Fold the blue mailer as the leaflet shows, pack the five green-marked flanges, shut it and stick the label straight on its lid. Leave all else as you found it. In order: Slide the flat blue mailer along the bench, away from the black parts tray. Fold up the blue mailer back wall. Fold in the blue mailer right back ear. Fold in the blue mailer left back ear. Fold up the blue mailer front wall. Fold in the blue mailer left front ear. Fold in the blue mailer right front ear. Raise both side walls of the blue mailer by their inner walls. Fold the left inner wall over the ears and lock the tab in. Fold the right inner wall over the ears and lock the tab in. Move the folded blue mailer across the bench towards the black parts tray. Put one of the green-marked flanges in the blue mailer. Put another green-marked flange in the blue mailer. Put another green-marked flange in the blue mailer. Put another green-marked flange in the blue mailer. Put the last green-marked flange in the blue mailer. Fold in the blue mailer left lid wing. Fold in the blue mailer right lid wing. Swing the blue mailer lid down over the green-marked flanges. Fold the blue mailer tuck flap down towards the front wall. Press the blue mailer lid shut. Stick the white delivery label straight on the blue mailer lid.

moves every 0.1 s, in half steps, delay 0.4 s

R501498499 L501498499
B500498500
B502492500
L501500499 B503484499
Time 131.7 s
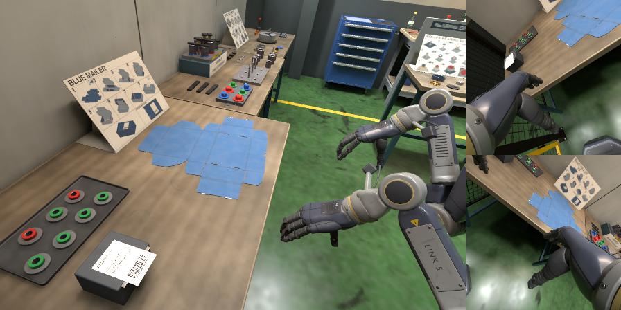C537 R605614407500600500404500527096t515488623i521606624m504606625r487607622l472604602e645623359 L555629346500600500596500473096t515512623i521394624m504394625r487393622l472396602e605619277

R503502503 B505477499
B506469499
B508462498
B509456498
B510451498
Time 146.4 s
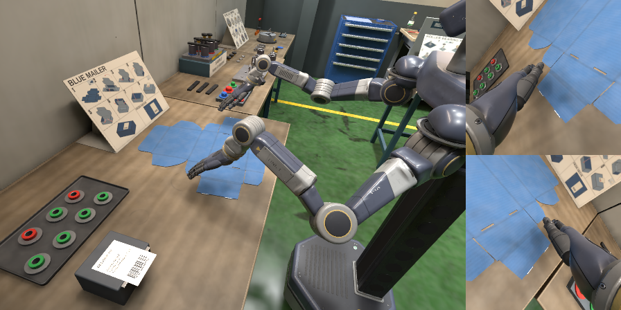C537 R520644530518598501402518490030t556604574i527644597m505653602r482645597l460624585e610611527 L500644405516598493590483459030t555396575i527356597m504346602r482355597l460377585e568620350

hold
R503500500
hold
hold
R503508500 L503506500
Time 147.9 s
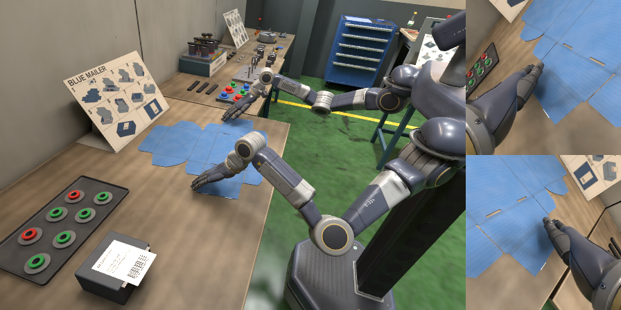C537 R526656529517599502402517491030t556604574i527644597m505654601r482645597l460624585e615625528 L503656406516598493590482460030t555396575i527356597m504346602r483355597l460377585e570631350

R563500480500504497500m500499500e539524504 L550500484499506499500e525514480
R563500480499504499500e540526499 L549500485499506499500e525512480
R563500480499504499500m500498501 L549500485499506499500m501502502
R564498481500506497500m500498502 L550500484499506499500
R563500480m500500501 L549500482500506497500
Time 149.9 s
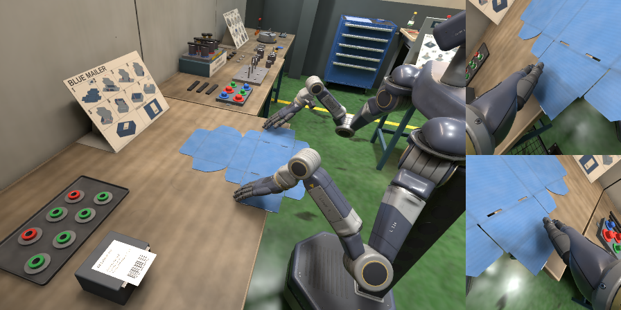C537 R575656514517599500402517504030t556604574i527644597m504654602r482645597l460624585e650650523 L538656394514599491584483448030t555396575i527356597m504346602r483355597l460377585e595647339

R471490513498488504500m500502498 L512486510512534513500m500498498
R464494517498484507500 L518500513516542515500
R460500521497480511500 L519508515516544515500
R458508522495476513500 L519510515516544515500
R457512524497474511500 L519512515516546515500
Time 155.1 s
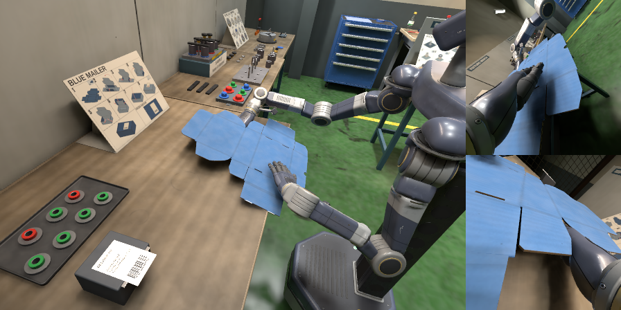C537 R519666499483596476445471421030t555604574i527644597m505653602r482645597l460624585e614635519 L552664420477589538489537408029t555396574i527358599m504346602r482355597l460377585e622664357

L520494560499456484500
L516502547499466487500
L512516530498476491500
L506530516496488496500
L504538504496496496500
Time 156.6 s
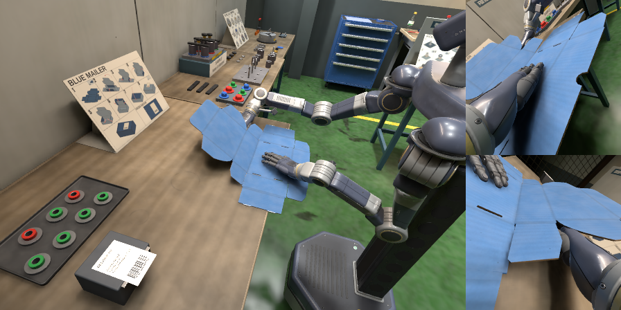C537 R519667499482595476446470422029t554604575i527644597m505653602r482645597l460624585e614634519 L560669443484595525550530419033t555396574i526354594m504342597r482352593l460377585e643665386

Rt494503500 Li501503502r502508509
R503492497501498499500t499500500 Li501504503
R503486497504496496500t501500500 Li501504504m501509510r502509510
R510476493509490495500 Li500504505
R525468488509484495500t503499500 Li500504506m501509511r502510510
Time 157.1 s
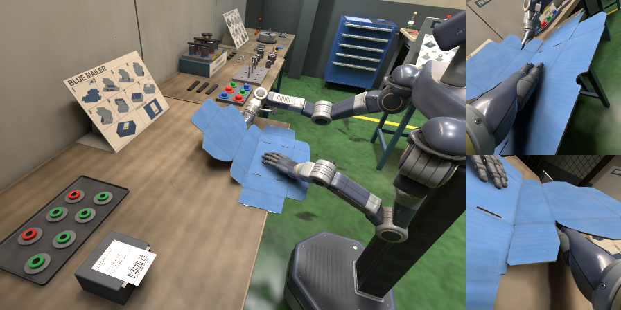C537 R519667499482595476445470422029t556604574i527644597m505653602r482645597l460624585e614634520 L560669443483595525550530419032t555396574i527355593m504343597r482353595l461378586e643665387

R538466482509480495500t502499500 Li500505506m501510511r501510510
R550472478507476496500 Li500505506m501511512r501510511
R561482471504476499500 Li500505506m501512513
R565496467500478500500 Li500505506m501512513r501510510
R565504467497484503500t507498499 Li499505506m500513513
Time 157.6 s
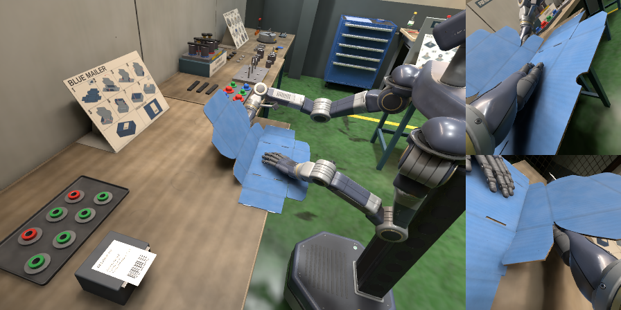C537 R523662498488597479452476416029t555604575i527644597m505653602r482645597l460624585e613631521 L560669443483595525550531419032t555396574i527355594m504344598r482354595l461378586e643664387

R564506466494492503500e550542501 Li499506507m500513513r501510510
R561510468t509498499 Li499506507m500513513
R553514475t509497499
R543520482504496499500t513496500 Lm501513513
R532526487509496498500t517494502 Li499506507
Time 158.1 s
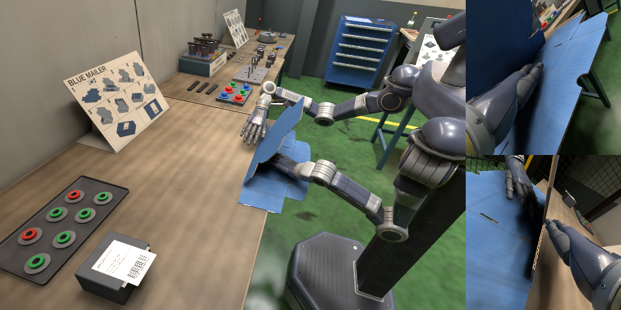C537 R539659490491597478467476408028t550605574i527644597m505653602r482645597l460624585e619637522 L560669443483595526550531419030t555396574i527357596m505345600r482355597l461378586e644664387

R525528488510494499500t522492502
R519528488511492500500t521492503i501499501 Li498504505r500508507
R515526489511492500500t522491504 Li498503504m499512512r500507507
R513524491513492502500t523490505i503497504
Rt526488506i504497504 Lm498512512
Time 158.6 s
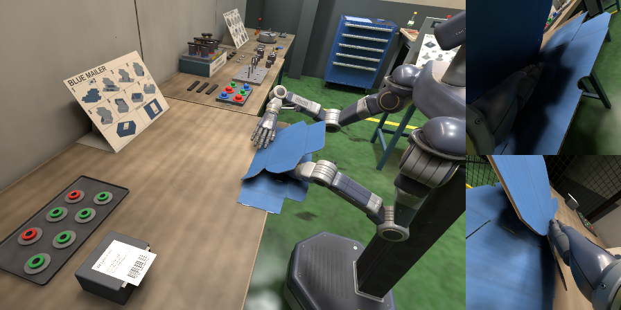C537 R549661487493597477465476409024t540610570i525645595m505653602r482645597l460624585e629645521 L560669443482595527549532419029t555396574i528358598m506347602r483357599l461378586e644664387

Rt528486507i504496505 Li499505505r499506506
Rt530485507i505496505 Lm498512512
R510522491t534482507i505495505
R503518492513490505500t535482506i504495505 Li499503503m498512511r499505505
R493510495508490506500t536480506i504495505 Lm497511511
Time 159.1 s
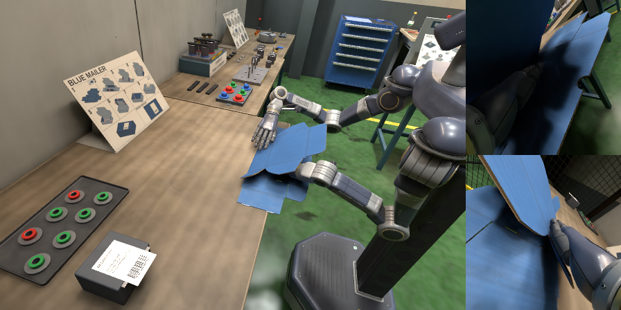C537 R550661486494597476464476410024t540610570i525646594m505653602r482645597l460624585e630645521 L560669443482595527549532419029t555396574i527357598m505347602r483356599l461378586e644664388

R480502502507490507500t535479506 Lm497512511
R464492511507492507500t533480506i500497504 Lr499505505
R452490522507496507500t525483505i498502498 Lr499505505
R444496530508500506500t514488505i497503497 Li499503504
R439500537510506505500t502495505 Lr499505505
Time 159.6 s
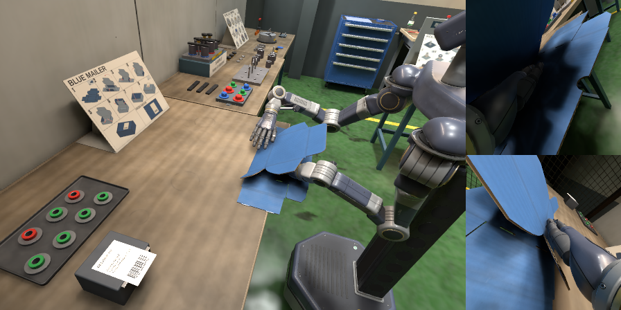C537 R547660486494597475464474410027t550605573i530641599m505653602r482645597l460624585e628644521 L560669443482595527549532419029t555396574i527357597m505346602r483356598l461378586e644664387

R438506539508510503500t493501506 Lr499505505
R445514535507514502500t486504509 Li500505505
R456522529507514502500t481505513 Li500506506m499514513
R471528519t477506518 Li501505505m499514514
R484530509t476506518 Li501504504r501505506
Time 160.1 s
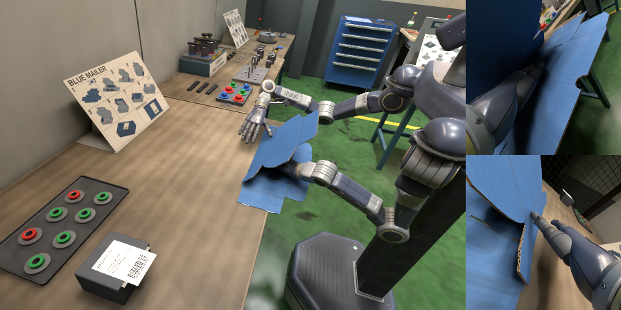C537 R533656492492597478462477410044t586589566i527643597m505653602r482645597l460624585e615633522 L561669443483595526549531419030t555396574i526356596m504346600r482355597l461378586e643664386

R492516500507504505500t486506504 Lm499514514
Rt493506497
Rt495505496
Rt495504497 Lm498515514r499504505
Li500504505r499504504
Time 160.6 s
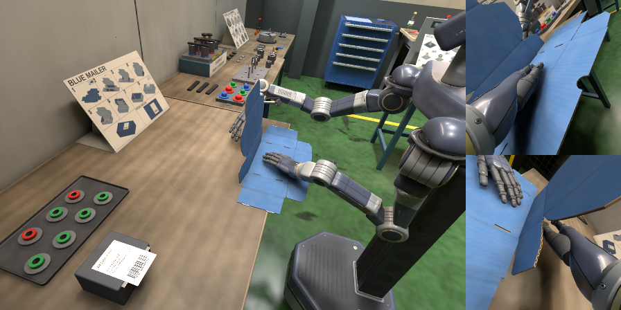C537 R526659496492598480457478412037t563596580i527643597m505653602r482645597l460624585e612630521 L560669444482595526549532419030t555396574i527356596m505346601r483355598l461378586e644664387

R496502501t499502498
hold
Lm497515514
Li500503503
Lr499503502
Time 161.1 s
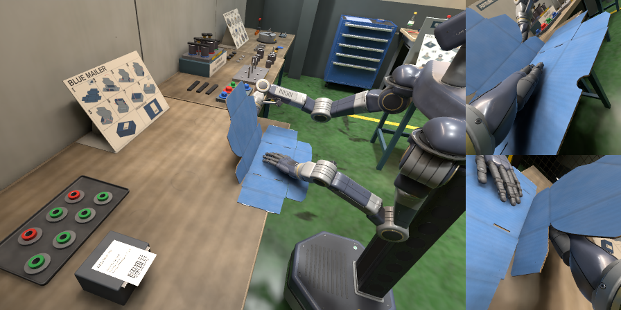C537 R526659496490598481456479413030t556603575i527643597m505653602r482645597l460624585e613631521 L560669444482595526549532419030t555396574i527356597m505346601r483356598l461378586e644664387

hold
R504502510e507496510 Lr499503502
R510504523 Lr499503501
R519506545500502500500 Lr499502500
R529508561 Lr499502500
R537504572506500497500 Lr500503501
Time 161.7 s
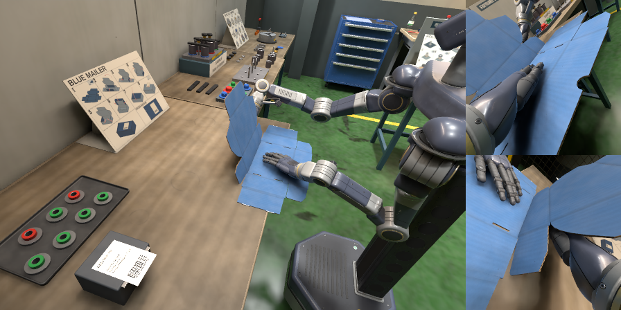C537 R526659497490598481456479413029t556604574i527643597m505653602r482645597l460624585e613631521 L560669444482595526549532419029t555396574i527357597m505347602r482356599l461378586e644664387

R541498574513498493500 Li500504504
R545490567519494491500 Lr500502501
R550484554522490488500 Lr500501501
R560484532519490491500t501499500e530492527 Lm497516515r500501502
R567490511513496493500e549514523
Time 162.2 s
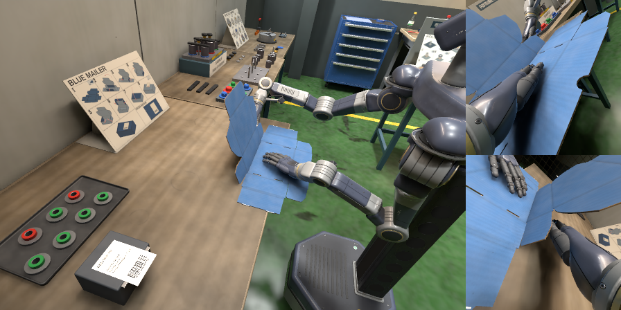C537 R532660510490598483455481413029t556604574i527643597m505653602r482645597l460624585e618630526 L560669444482595526549532419030t555396574i527356596m505346601r482356597l461378586e644664387

R574492486507504496500 Lr500502503
R575490466501512499500t501500500 Li500504505r501502503
R571486451499520499500i500501499 Lm497517516r501502504
R566482442499528499500 Lr501503504
R555482433500534500500t499500500i502501498
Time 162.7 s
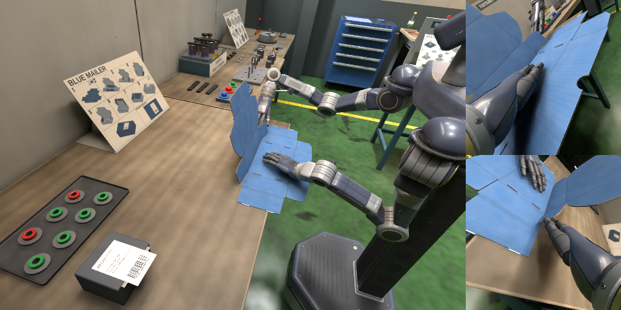C537 R548657523499600499460499408029t555604574i527643597m505653602r482645597l460624585e626629533 L560669444483595526549532419030t555396574i527356596m505346601r482356596l461378586e644664387

R543484428500538500500 Lr501502503
R524490420499540499500i503501499e525536468 Lr501501502
R509498418499542499500i501501500 Lm497517516r501502503
R493504430500540500500i500500501m501502498 Li500505505
R481508444500534500500i499499501
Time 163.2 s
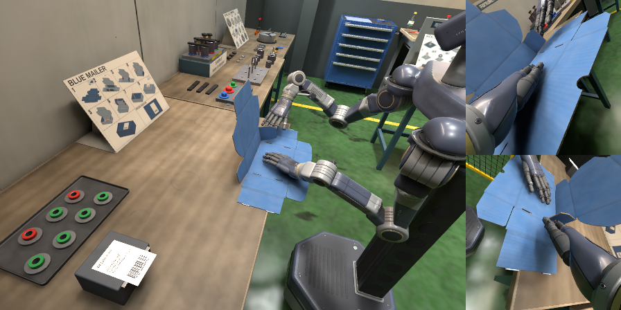C537 R568653508499600501437500422029t556604574i526643597m504653603r482645597l460624585e645646527 L560669444482595526549532419030t555396574i527356597m504346601r482356598l461378586e643665387

R478510461500524500500m501502498 Lr500502502
R477510475500518500500m501501498
R479508486499512501500
R485506492500508500500
R490504495500504500500m500501499
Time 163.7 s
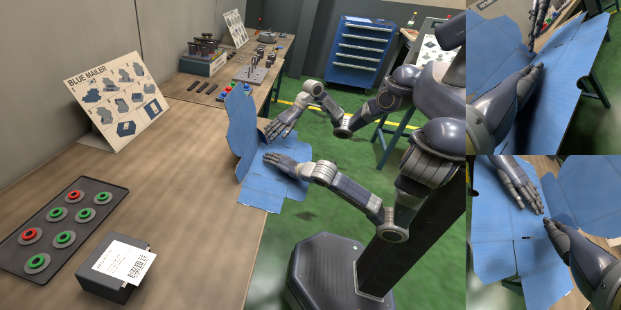C537 R568653491500600501415500447030t556604574i527644597m504653602r482645597l460624585e645652520 L560669444483595526549532419030t555396574i527357597m504346601r482355598l461378586e643665387

hold
hold
R503500503m499500500
R511496509500494500500 Lm497518516r501502502
R522492518500488500500m499500501
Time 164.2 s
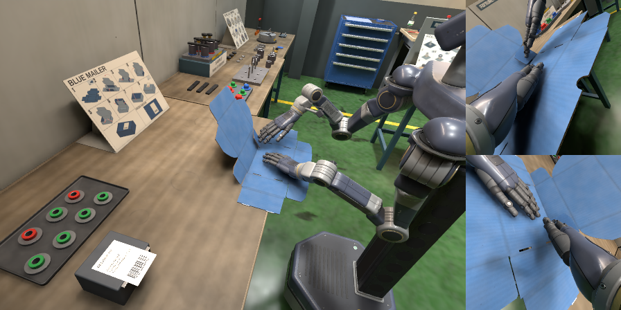C537 R564655487499600500410500457030t556604574i527643597m505654601r482645597l460624585e643653518 L560669444483595526549532419030t555396574i527357597m504346601r482355597l461378586e643665387

R536486527501484499500
R545482534501480499500m499499502 Lm497518516
R549478539500478497500
R552476542502476496500m500499500e523482531
R552472545505478493500e528466548 Li500504505
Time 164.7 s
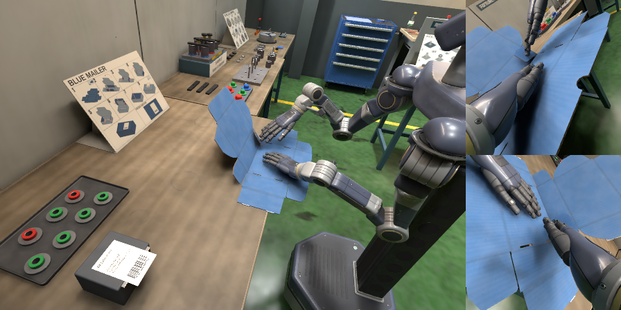C537 R567654489499600500412499453030t556604574i527643597m505655600r482645597l460624585e645653518 L560669444483595526549532419030t555396574i527357597m504346601r482355597l461378586e643665387

R551472546506480492500e532454558 Lm497519516
R541478536505486493500m500499500e532454552
R527486524503492494500m500499500e527462538 Li500504504
R512492510502496496500m500503495e515476522 Lr500501502
Lm497519516
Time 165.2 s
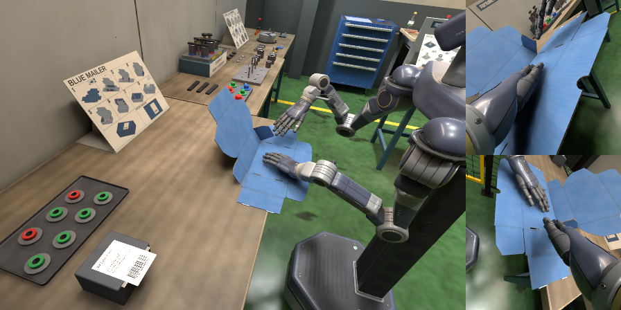C537 R580648500501600502423502436029t556604574i527643597m504651605r482645597l460624585e652649525 L560669444483595526549532419030t555396574i527357597m504346602r482355597l461378586e643665387

R499500499
Lm497519517
Rl499501498 Lm497520517r500503503
Rt509494503i499496504m500503496
Rt522471518i498490510m500492506r501495505l500501499
